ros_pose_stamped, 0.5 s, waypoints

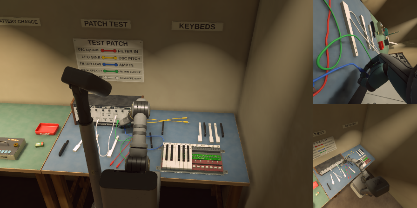R 552 151 41, 37 8 -92, -23 97 -1, 0, tips 16 31 90, 16 47 91, 5 39 51. Base. Camera -848 -149 1244, 81 6 -58, 7 -100 0
pose: {position: {x: 0.5524, y: 0.1507, z: 0.0408}, orientation: {x: -0.115, y: 0.974, z: 0.019, w: 0.194}}
gripper: {position: 0.0000}
thumb: {thumb_x: 0.0158, thumb_y: 0.0310, thumb_z: 0.0897}
index: {index_x: 0.0155, index_y: 0.0466, index_z: 0.0913}
middle: {middle_x: 0.0055, middle_y: 0.0386, middle_z: 0.0512}
base: {forward: 0.0000, left: 0.0000, turn_left: 0.000}

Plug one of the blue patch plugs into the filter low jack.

pose: {position: {x: 0.5655, y: 0.1551, z: -0.0010}, orientation: {x: -0.116, y: 0.974, z: 0.018, w: 0.194}}
gripper: {position: 0.0002}
thumb: {thumb_x: 0.0166, thumb_y: 0.0436, thumb_z: 0.0831}
index: {index_x: 0.0189, index_y: 0.0331, index_z: 0.0818}
middle: {middle_x: 0.0055, middle_y: 0.0376, middle_z: 0.0522}
base: {forward: 0.0000, left: 0.0001, turn_left: 0.000}
